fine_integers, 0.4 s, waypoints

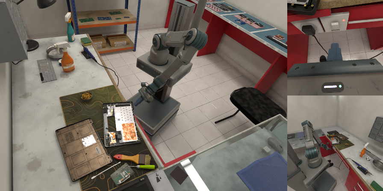R 445 126 696, 65 -27 -71, -39 -92 -1, 0. Base. Camera 1114 617 1615, -59 -39 -71, -64 76 12
44466,12597,69593,27249,-5624,11201,0,0,0,0

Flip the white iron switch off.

49720,10078,68922,27214,-5635,11310,0,5,0,-4
